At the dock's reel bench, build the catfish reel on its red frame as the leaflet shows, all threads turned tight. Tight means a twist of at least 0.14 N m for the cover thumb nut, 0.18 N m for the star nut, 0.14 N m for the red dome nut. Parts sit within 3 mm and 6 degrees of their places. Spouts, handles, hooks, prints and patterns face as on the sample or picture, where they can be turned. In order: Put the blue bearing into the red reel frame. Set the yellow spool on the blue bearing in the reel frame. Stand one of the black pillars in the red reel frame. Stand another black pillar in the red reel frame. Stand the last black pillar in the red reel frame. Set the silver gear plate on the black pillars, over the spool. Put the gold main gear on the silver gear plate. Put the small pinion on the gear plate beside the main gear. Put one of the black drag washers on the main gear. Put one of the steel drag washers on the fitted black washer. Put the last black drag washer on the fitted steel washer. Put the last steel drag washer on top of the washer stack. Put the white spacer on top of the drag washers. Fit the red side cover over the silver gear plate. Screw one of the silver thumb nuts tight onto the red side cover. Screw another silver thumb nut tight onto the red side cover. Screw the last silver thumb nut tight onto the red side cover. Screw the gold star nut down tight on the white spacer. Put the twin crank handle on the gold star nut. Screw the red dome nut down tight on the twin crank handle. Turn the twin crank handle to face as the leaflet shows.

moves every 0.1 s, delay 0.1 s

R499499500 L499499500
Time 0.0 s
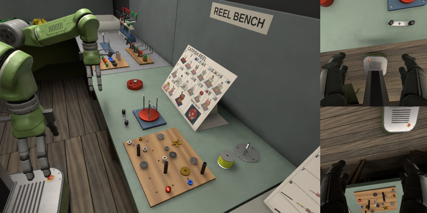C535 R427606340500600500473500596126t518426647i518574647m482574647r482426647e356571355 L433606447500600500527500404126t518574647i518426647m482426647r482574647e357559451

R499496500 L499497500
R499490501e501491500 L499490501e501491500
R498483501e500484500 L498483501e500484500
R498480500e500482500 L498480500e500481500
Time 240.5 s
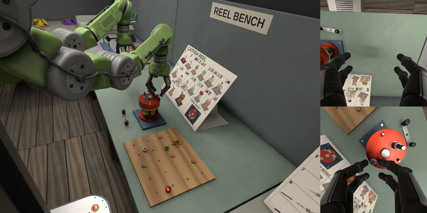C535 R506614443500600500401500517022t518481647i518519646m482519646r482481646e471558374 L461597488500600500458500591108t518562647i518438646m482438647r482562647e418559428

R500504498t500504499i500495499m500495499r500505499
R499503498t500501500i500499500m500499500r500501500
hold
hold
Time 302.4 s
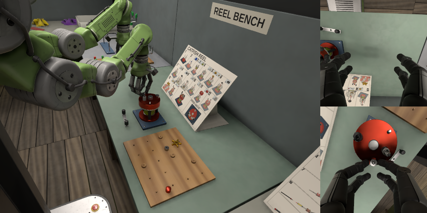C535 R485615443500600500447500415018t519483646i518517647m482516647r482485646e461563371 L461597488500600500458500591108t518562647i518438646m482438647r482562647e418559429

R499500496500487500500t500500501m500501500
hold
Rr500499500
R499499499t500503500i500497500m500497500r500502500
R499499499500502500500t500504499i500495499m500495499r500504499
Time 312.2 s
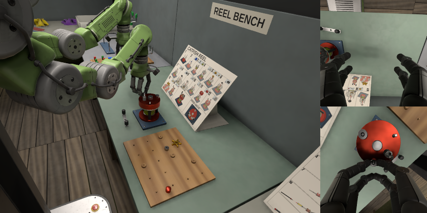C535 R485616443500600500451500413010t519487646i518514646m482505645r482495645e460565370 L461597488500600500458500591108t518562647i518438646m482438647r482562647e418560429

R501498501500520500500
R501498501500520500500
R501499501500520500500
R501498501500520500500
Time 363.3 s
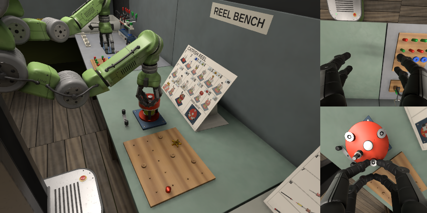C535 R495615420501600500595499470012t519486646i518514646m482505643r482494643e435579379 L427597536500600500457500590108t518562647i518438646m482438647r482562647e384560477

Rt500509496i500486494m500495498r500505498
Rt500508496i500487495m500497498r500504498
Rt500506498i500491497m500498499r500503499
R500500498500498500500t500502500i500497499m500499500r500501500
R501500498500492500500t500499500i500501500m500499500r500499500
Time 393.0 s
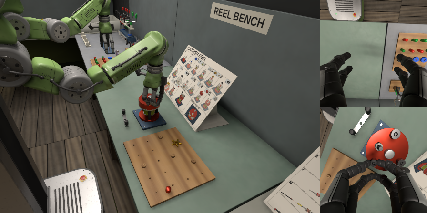C535 R501616422501600500551500586010t518487645i518514645m482505645r482495645e438576381 L427597536500600500457500590108t518562647i518438646m482438647r482562647e385561477

R498499496500520500500
R498499496500520500500
R498499497500520500500
R497499497500520500500
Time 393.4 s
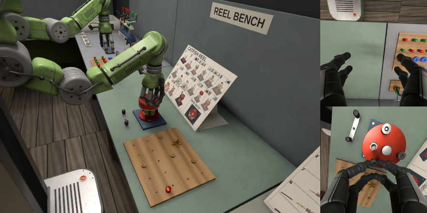C535 R500616421500600500573500568010t518487645i518514645m482505645r482495645e438577381 L427597536500600500457500590108t518562647i518438646m482438647r482562647e385561477

R497499497500520500500
R497499497500520500500
R497499497500519500500e499500498
R498499498500512500500
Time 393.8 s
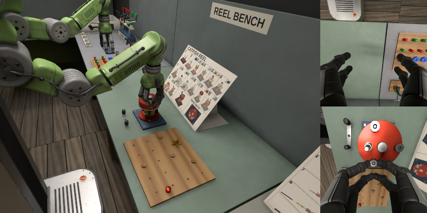C535 R499616420500600500590500544011t518487645i518514645m482505645r482495645e437578380 L427597536500600500457500590108t518562647i518438646m482438647r482562647e385561477

hold
R500499498501501500500
hold
hold
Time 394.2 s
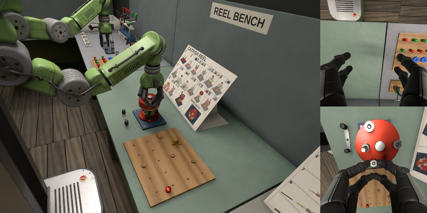C535 R498616420500600500594500535010t518487645i518514645m482505645r482495645e437578380 L427597536500600500457500590108t518562647i518438646m482438647r482562647e385561477

Rt501519491i499472485m500473483r500527483
R500499499500499500500t500507497i500490496m500490495r500510495
R500499499500497500500t500499500i500501500m500501500r500499500
R501499499500493500500t500499500m500501500r500499500
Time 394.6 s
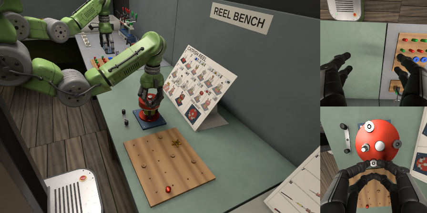C535 R498616420500600500594500535011t518486646i518514646m482505645r482495645e437578380 L427597536500600500457500590108t518562647i518438646m482438647r482562647e385561477

R503500500500478500500t500499500i500502500m500501500r500499500
R504500502500461500500t500498500i500502500m500501500r500499500
R505500504500452499500t500497500i500504500m500503500r500497500
R504500505500454499500t500496500
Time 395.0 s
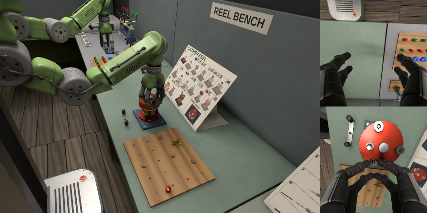C535 R500616420500600500577500563016t518484646i518516646m482508646r482493646e438576381 L427597536500600500457500590108t518562647i518438646m482438647r482562647e385561477

R501499503500471500500t500499500i500503500
Rt500502499i500503500
Ri500501500
Rt500501500i500499500m500507500r500493500
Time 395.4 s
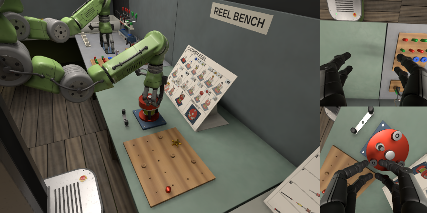C535 R501616422500600500543500591022t518482646i518520646m482510646r482490646e439575382 L428597536500600500457500590108t518562647i518438646m482438647r482562647e385561477

Rt501500501i500499501m500499501r500501501
Rt501502502i500497501m500497501r500503501
Rt501503501i500497501m500496501r500504501
Rt500504501i500496501m500494500r500506500
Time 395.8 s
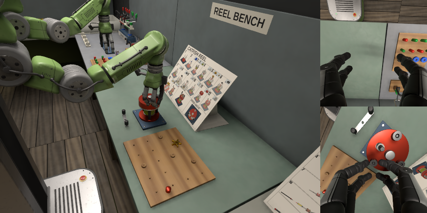C535 R501616422500600500543500590020t518483646i518519646m482511647r482489647e439575382 L427597536500600500457500590108t518562647i518438646m482438647r482562647e385561477

Rt500501500i500495500m500494500r500505500
Ri500495500
Ri500497499
Rt500513495i500485494m500485492r500516492
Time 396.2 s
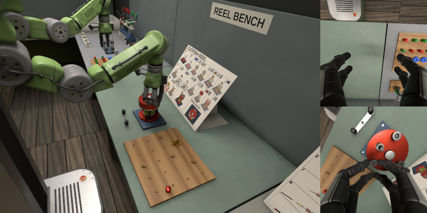C535 R501616422500600500543500590015t519484647i518516647m482507648r482493648e439575382 L427597536500600500457500590108t518562647i518438646m482438647r482562647e385561477

Rt500523489i500471485m500471481r500530481
Rt500530483i500462476m500462471r500538471
Rt500528484i500463477m500463473
Rm500464473r500537473
hold
R500500499500502500500
R499500498500505500500
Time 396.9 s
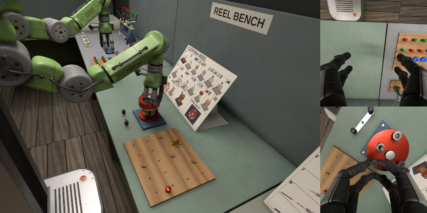C535 R501616422500600500543500590010t519487646i518514646m482504646r482495646e438575381 L427597536500600500457500590108t518562647i518438646m482438647r482562647e385561477

R499499497500511500500
R498500497500517500500e499499499 Le501501501
R498500497500519500500
R498500497500520500500
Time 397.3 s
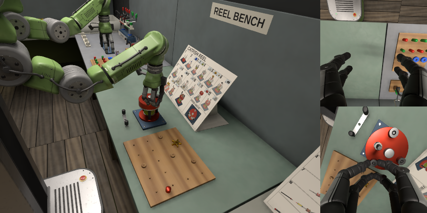C535 R501616421500600500556500583010t518487646i518514646m482504646r482495646e438575381 L427597536500600500457500590108t518562647i518438646m482438647r482562647e385561477

R498500497500520500500
R498500497500520499500
R497500497500521499500
R496500498501521500500
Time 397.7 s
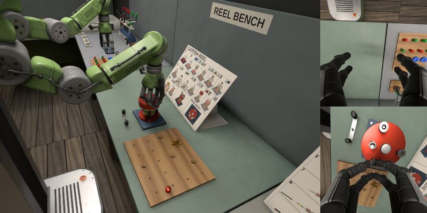C535 R500616420500600500578500563010t517488646i518514646m482504646r482495646e438576381 L427597536500600500457500590108t518562647i518438646m482438647r482562647e385561477

R496500500501520500500
R495500501500518500500
R495499503500512500500
hold
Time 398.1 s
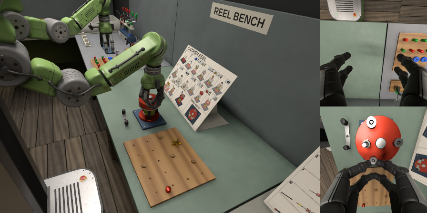C535 R499616418501600500593500538007t517489645i518512645m482504646r482495646e437577380 L428597535500600500457500590108t518562647i518438646m482438647r482562647e385561477

hold
R498497504t501519490i499473485m500471481r500529481
R498496504t500507497i500490496m500489495r500511495
R497494504t500499500i500501500m500501500r500499500
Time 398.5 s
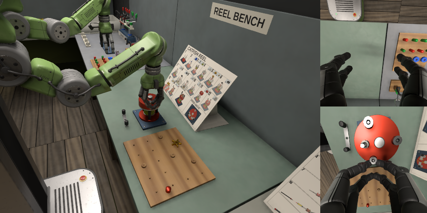C535 R499616418500600500594500534007t517489645i518512645m482505646r482495646e437578380 L428597535500600500457500590108t518562647i518438646m482438647r482562647e385561477

R497493504t500499500i500501500m500501500r500499500
Rt501499499i500501499m500501499r500499499
Rt501500499i500500499m500501499r500499499
Rt501495500i500505500m500506500r500494500
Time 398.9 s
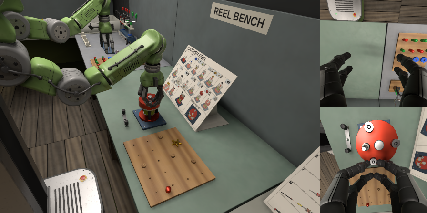C535 R498614420501600500594500534013t517486646i518515646m482507646r482492647e437577380 L427597536500600500457500590108t518562647i518438646m482438647r482562647e385561477

Rt501492500i500508500m500512500r500488500
Rt501494501i500507501m500512500
Rt500498501i500503501m500508500
R500499499t500501501i500499501
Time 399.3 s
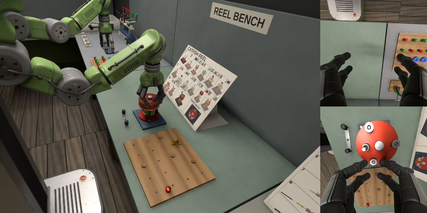C535 R498614420500600500594500534026t518479646i518521646m482517646r482482646e437577380 L427597536500600500457500590108t518562647i518438646m482438647r482562647e385561477

hold
hold
R499499498
hold
hold
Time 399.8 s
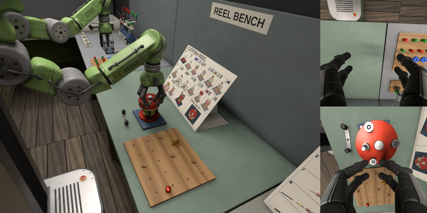C535 R499614420500600500594500534024t518480647i518520647m482519646r482480646e437577380 L427597536500600500457500590108t518562647i518438646m482438647r482562647e385561477

R500500500500498500500t500501500i500499500r500501500
R500502500500493500500
R502502501500477500500
R505502502500460500500
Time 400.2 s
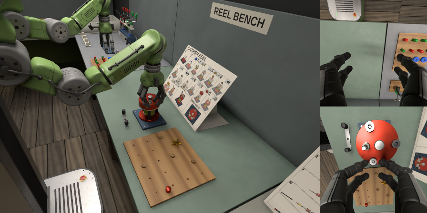C535 R499615420500600500592500538022t518481647i518519647m482519646r482481646e437577380 L427597536500600500457500590108t518562647i518438646m482438647r482562647e385561477

R505502504500451500500
R504502505500453500500
R502500503500471500500
R499500500501490500500
